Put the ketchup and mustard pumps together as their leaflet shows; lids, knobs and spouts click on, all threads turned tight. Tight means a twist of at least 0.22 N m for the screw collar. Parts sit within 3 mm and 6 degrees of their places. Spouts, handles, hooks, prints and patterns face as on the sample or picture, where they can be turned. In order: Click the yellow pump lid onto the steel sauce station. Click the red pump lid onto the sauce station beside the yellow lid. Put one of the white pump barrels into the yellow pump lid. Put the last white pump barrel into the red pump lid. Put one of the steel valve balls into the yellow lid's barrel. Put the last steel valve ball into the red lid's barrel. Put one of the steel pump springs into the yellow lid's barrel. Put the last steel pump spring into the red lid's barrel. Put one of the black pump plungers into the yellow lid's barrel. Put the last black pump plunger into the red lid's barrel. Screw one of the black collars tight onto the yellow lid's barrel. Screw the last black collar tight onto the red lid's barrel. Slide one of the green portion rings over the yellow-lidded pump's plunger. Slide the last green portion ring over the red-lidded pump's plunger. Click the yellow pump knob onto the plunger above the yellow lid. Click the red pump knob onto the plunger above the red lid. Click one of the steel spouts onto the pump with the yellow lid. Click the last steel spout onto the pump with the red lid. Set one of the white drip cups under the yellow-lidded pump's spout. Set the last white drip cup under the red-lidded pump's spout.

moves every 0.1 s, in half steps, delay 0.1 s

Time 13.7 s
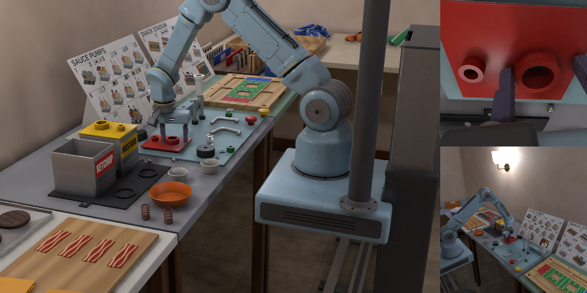C522 R457672672500600500600500494056e499555647

R500500500500500500460
R500500500500500500460
hold
R500498500
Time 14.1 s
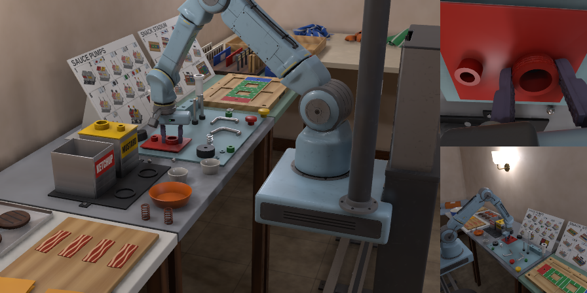C522 R457672672500600500600500494039e499555647

R498480499501498498500
R497458497501492498500
R497434492500472500500
R492420488500452500500
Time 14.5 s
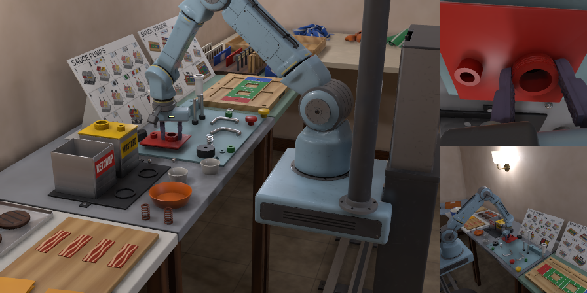C522 R457668671501600500600499496039e501552645

R487418481500438500500
R483426474500430500500
R478434468500430500500e531476495
R475442462500434500500
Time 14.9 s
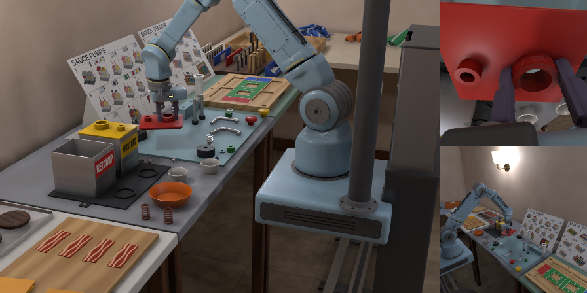C522 R454651667500600500592500539039e509544642

R471450457500436500500
R467454450500434500500
R462460443500430500500
R456464438500424500500
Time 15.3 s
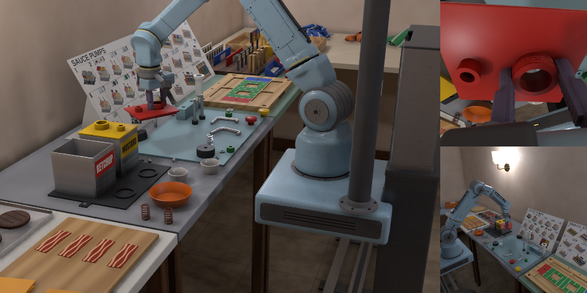C522 R448640658500600500563500578039e512540640

R452472430501418498500
R445476420501410498500
R440480414500406500500
R439482412498402499500
